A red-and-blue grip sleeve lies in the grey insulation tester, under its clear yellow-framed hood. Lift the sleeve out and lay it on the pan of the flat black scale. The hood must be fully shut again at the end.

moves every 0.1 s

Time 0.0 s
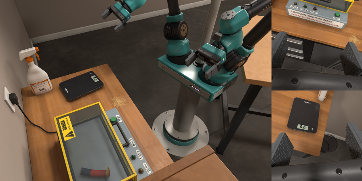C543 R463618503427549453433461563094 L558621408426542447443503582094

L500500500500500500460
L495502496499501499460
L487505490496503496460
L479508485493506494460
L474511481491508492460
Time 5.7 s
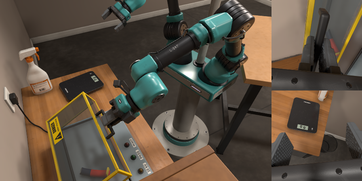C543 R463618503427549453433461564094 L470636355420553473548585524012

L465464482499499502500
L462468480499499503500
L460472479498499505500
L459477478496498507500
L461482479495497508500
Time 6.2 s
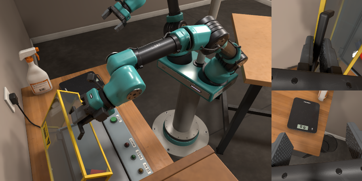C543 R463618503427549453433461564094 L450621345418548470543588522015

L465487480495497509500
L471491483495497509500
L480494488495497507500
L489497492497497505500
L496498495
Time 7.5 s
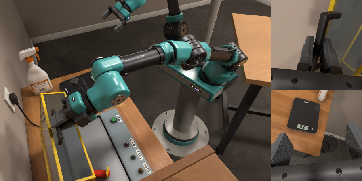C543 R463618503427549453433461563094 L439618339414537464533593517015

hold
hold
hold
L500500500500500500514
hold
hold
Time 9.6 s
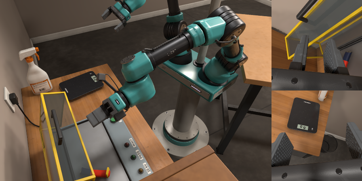C543 R463618503427549453433461563094 L464624345421520442480582554029

L512512499512486505500
L511512499512486506500
L511512499511486506500
L510513499511486505500
L510513499512486506500
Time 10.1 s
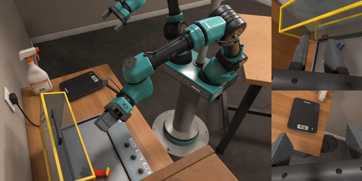C543 R463618503427549453433461564094 L470630345436526428457566562029

L509513499512487506500
L508513499511487505500
L508514498511486505500
L508515498511486506500
L508515498511486507500
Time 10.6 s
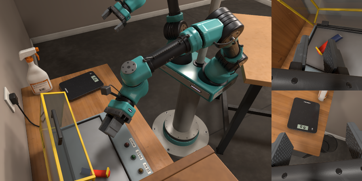C543 R463618503427549453433461564094 L475638344453536420434546560029

L507515498511486507500
L506515498510486506500
L506516497510485506500
L505518497510485507500
L504518496509485507500
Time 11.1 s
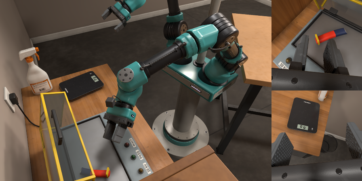C543 R463618503427549453433461564094 L478646343470547417415526546029

L503518496508485507500
L501520496508485508500
L498520495507485508500
L495520493506485508500
L493517492504487508500
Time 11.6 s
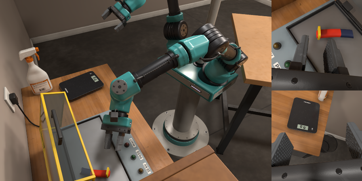C543 R463618503427549453433461564094 L478657340486555418403507522029

L492513493502490507500
L494507496501494505500
hold
L500500499500499500500
hold
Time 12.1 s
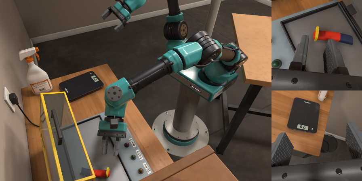C543 R463618503427549453433461563094 L476660338490556418401500512029

hold
L499503493
L497506485
L497509479
L496509479
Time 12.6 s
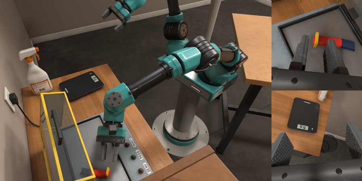C543 R463618503427549453433461564094 L475663333491556418401500511029

L497510480500499500500
L498509484
L498507489
L498506492
L499503495
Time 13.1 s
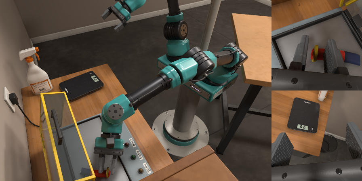C543 R463618503427549453433461564094 L474667325492556418401500510029

hold
hold
L500500500500500500471
hold
hold
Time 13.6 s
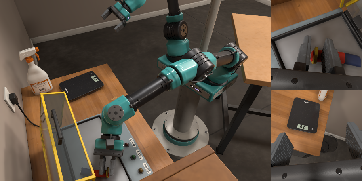C543 R463618503427549453433461564094 L474667324492556418401500510017

hold
hold
hold
hold
hold
L504492504
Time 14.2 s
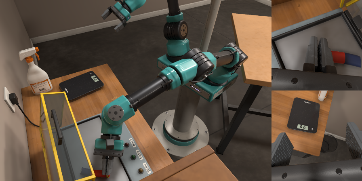C543 R463618503427549453433461564094 L474667324492556418401500510004

L507483509500501501500
L506477522501503500500
L503478535502505499500
L496482546502507499500
L490488550503509499500
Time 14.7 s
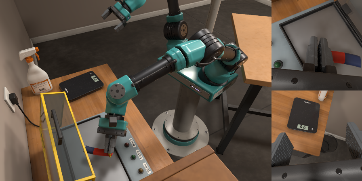C543 R463618503427549453433461564094 L474657341485558420402500519004

L484493551502512499500
L481495551502514499500
L478498550502515499500
L476498550501516500500
L475499549501517500500
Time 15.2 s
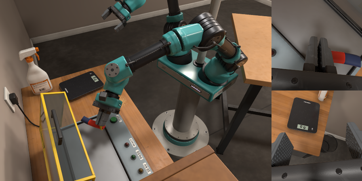C543 R463618503427549453433461563094 L463655368464560428411501545004

L475499548501518500500
L475500546501518500500
L475501545500518500500
L474501546500519500500
L474501545500518500500
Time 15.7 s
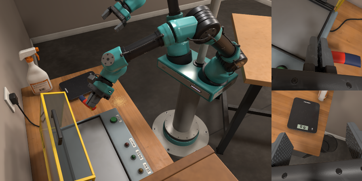C543 R463618503427549453433461564094 L449655394443561445431501572004

L474502545500518501500
L473504546500518501500
L473505546499518501500
L471506548499518502500
L472506546499517503500
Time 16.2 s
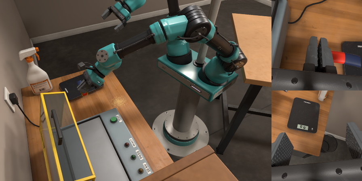C543 R463618503427549453433461564094 L434657419427559466458501591004

L471508547499516502500
L472509545499514503500
L472512545499513503500
L473517543500512503500
L475522538500510502500
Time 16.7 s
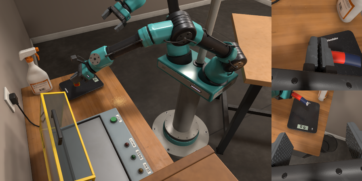C543 R463618503427549453433461564094 L419665443418555484481501598004

L482525528500508501500
L489524517501505500500
L496515506
L499505502
L500500500
hold
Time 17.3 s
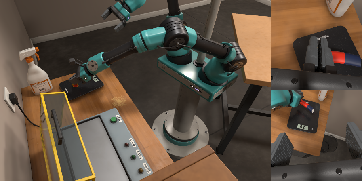C543 R463618503427549453433461564094 L414672449417555490487500599004

L500501500
L501507503500501499500
L502513506
L502516506
L501516506
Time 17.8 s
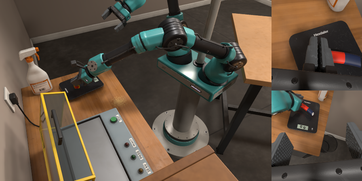C543 R463618503427549453433461564094 L415678451418556490488500599004

L501515503
L501512502
L500508501
L500505501
hold
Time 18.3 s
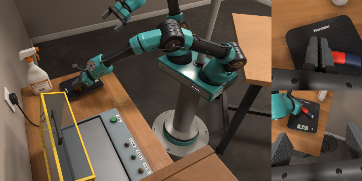C543 R463618503427549453433461564094 L415683452418556490488500599004

L500501500
hold
hold
L500500500500500500524
hold
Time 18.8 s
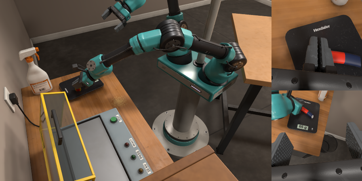C543 R463618503427549453433461564094 L415683452418556490488500599004

hold
hold
hold
hold
hold
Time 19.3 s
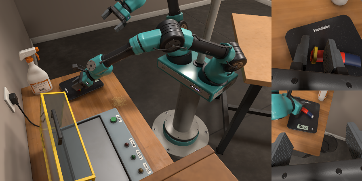C543 R463618503427549453433461563094 L415683452418556490488500599028

hold
L500498500
L501488499499501501500
L503476496498501503500
L507464489496501504500
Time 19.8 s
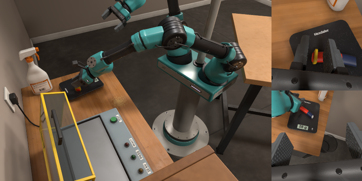C543 R463618503427549453433461563094 L416676451416553490489502599028

L511458482494501505500
L515455474492501505500
L517460471490502504500
L519462466488503504500
L519464465486504503500
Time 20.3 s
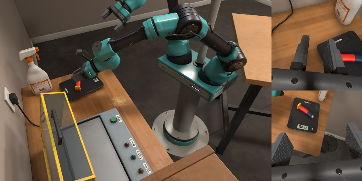C543 R463618503427549453433461563094 L425654436411544485493519598028

L520466463485504502500
L521469461484504502500
L521470461483505502500
L520473462483506501500
L519475462483506501500
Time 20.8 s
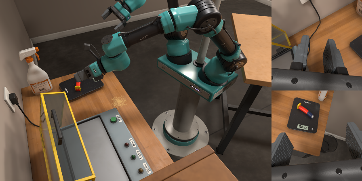C543 R463618503427549453433461563094 L436637415408536482502548588028

L518476462483506500500
L518477461483506499500
L518479461483505498500
L518478460483505497500
L517479460483505496500
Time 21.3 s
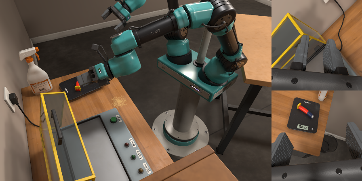C543 R463618503427549453433461563094 L446625394407533482513573567028

L516480458483504496500
L516482455483504496500
L516482453483503495500
L514482450484502494500
L510485450485501494500
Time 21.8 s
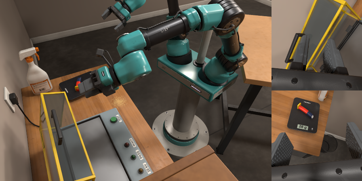C543 R463618503427549453433461564094 L454615369409536478524588541028

L506488447485499494500
L499491448485498495500
L492496451486497496500
L485502461488497496500
L482506476491498497500
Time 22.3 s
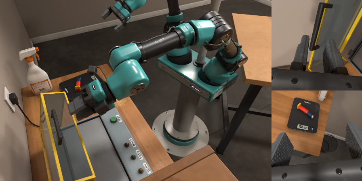C543 R463618503427549453433461564094 L451612344414537466533593519028

L487506489
L495502497
hold
L499501500500499500500
hold
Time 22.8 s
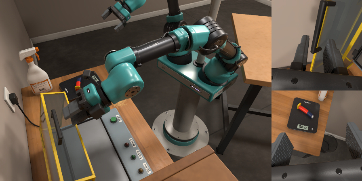C543 R463618503427549453433461564094 L449613342414537464533593517028

hold
L493503498
L486505495
L481507493
L482506492499500501500
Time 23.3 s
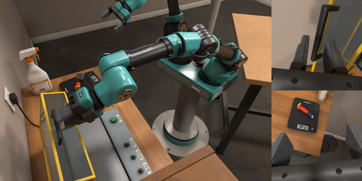C543 R463618503427549453433461564094 L443615340414537464533593517028

L485507494
L489504495
hold
L498501499
hold
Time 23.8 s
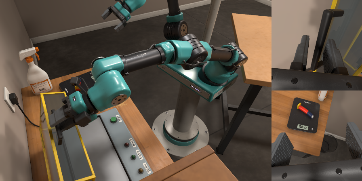C543 R463618503427549453433461564094 L439617338414536463532593517028

hold
L500500500500500500472
hold
hold
hold
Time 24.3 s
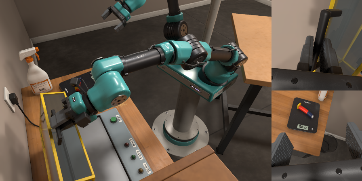C543 R463618503427549453433461564094 L439618338414536464532593517015

L502499501
L510501506502501497500
L521504511505502494500
L532509517506502492500
L539515521506503493500
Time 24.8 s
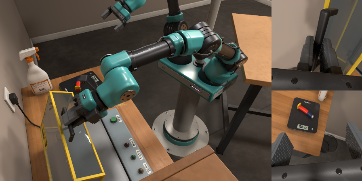C543 R463618503427549453433461563094 L449620343417545467540589520015

L541521522506503494500
L541526522505502495500
L538532521504501496500
L535535520
L532540518502500498500
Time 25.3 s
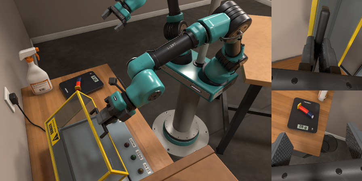C543 R463618503427549453433461563094 L470634354419551471546586523012

L528542516502500498500
L524544514
L518543512502500497500
L513538509503500497500
L508532507502500497500
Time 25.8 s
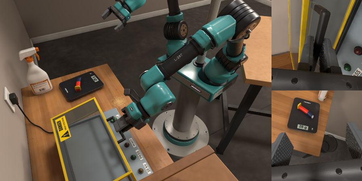C543 R463618503427549453433461563094 L482654360420553471548585524014

L505525505502500498500
L502520504
L500515503
L499510502
L498507502
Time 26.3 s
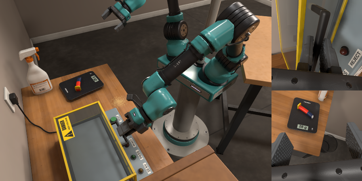C543 R463618503427549453433461564094 L484661361421554471548584524015

L498506502502500499500
L498505502
L498504502
L498504502
L498504502
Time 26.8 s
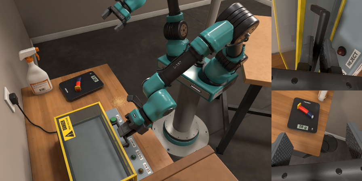C543 R463618503427549453433461564094 L484663361421554471549584525015

L498505502
L498506502501499499500
L498507502
hold
hold
